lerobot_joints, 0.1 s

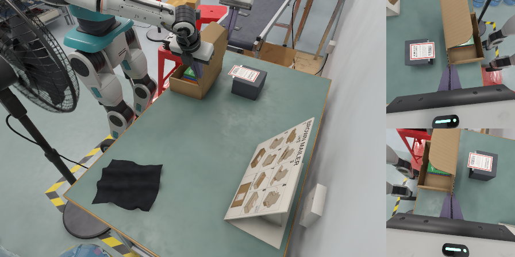R joints 92 39 -113 74 122 -57 -65, 550 -171 879, 1 43 -90, 100 -5 -2, 2. L joints 56 24 -45 67 72 -92 -63, 563 124 880, -3 -42 -91, -100 4 1, 2. Torso joints 390. Base. Camera 813 -830 1390, -26 60 -75, 92 40 0
{"right_j1.pos": 92.0, "right_j2.pos": 38.9, "right_j3.pos": -113.1, "right_j4.pos": 74.4, "right_j5.pos": 122.5, "right_j6.pos": -57.1, "right_j7.pos": -64.5, "right_grip.pos": 2, "left_j1.pos": 56.4, "left_j2.pos": 23.5, "left_j3.pos": -44.8, "left_j4.pos": 67.3, "left_j5.pos": 72.3, "left_j6.pos": -91.6, "left_j7.pos": -62.6, "left_grip.pos": 2, "t1.pos": 390.2, "forward.pos": 0.0, "left.pos": 0.0, "turn_left.pos": 0.0}

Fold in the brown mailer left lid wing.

{"right_j1.pos": 93.9, "right_j2.pos": 40.8, "right_j3.pos": -115.0, "right_j4.pos": 79.7, "right_j5.pos": 119.6, "right_j6.pos": -52.9, "right_j7.pos": -55.7, "right_grip.pos": 0, "left_j1.pos": 53.8, "left_j2.pos": 25.5, "left_j3.pos": -43.8, "left_j4.pos": 73.1, "left_j5.pos": 70.9, "left_j6.pos": -90.1, "left_j7.pos": -54.7, "left_grip.pos": 0, "t1.pos": 390.2, "forward.pos": 0.2, "left.pos": -0.1, "turn_left.pos": 0.0}
